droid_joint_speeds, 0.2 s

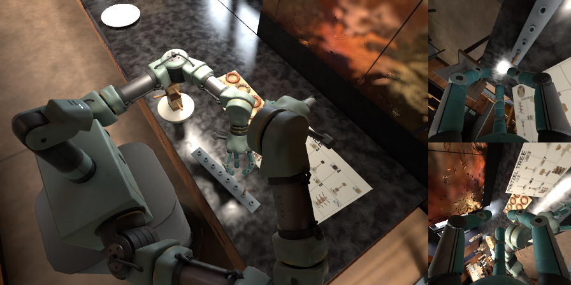R joints 127 48 -79 106 -111 92 43, 521 -168 1427, 68 37 -64, -73 23 -64, 33, tips 0 -25 146, 21 12 147, -21 13 147. L joints 95 9 -89 89 -88 81 115, 429 -129 1113, -25 -44 -86, 41 76 -51, 34, tips 0 25 146, 22 -13 146, -22 -13 147. Torso joints 449. Base. Camera 174 -362 1888, 27 42 -87, 84 -54 1

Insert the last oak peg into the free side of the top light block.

[0.00, -0.01, 0.00, 0.00, 0.00, 0.00, 0.01, 0.77, 0.000, 0.000, 0.000, 0.000, 0.000, 0.000, 0.000, 0.000, 0.000, -0.12, -0.61, -0.30, -0.89, 0.04, 0.30, -1.26, 0.76, 0.000, 0.000, 0.000, 0.000, 0.000, 0.000, 0.000, 0.000, 0.000, 0.000, 0.000, 0.000, 0.00]
